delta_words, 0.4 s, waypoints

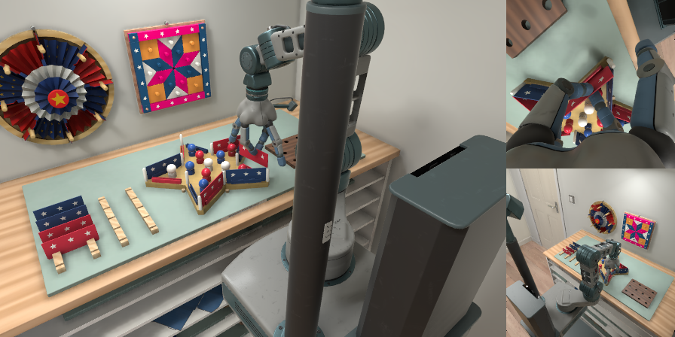R 4 518 895, -2 100 -1, -69 -2 -72, 0, tips 0 -7 156, 98 0 156, 0 7 156, -98 0 156. Base. Camera 630, -1 55 84, 100 1 0

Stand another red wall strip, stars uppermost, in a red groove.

R left 5 down 27 near 5 tipaway 0t500521485i500500500m500468474r500500500 B500500500
